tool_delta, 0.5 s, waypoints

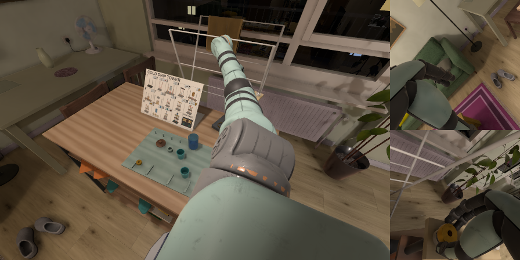R 204 413 756, 1 100 0, 96 -1 27, 26, tips 12 19 104, 21 57 106, 5 58 105. L -561 170 -152, 0 100 0, 89 0 -45, 81, tips 13 10 103, 18 -89 104, 3 -90 105. Base. Head -63 46. Camera 698, 0 72 69, 100 0 0

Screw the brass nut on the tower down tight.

R500498500500500500506t500498500i499506499m500503500 L500499500 B500500500 E501500
